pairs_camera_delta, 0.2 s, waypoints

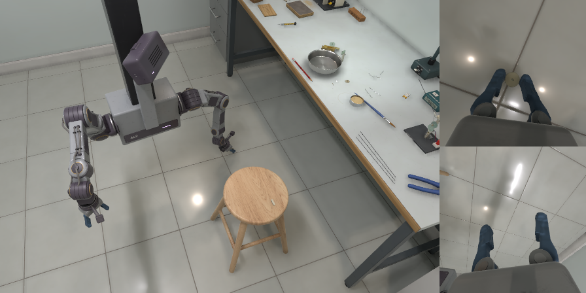R -466 262 1240, 1 64 77, -57 63 -52, 72. L 78 16 2112, 48 30 83, 50 68 -54, 25. Base. Camera 1710, 1 -62 -78

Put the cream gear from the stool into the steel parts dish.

R: position x=+0 y=+0 z=-1 | L: position x=+0 y=-14 z=-17 rotation rx=+0.3 ry=+0.6 rz=-0.4 grip=-7 | base forward=+0 left=+0 turn_left=+0.0
